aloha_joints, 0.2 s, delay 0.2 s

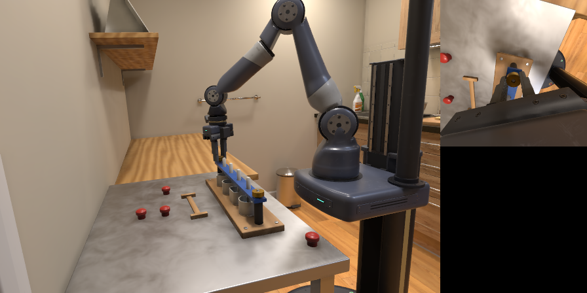R joints 32 28 100 0 52 -149, 396 -206 105, 0 0 -100, -88 -47 0, 28. Torso joints 529. Base. Camera 644 725 342, -26 -95 -20, -96 27 -6
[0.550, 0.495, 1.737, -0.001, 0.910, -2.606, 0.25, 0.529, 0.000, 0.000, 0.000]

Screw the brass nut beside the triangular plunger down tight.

[0.552, 0.493, 1.738, 0.000, 0.910, -1.727, 0.14, 0.529, 0.000, 0.000, 0.000]
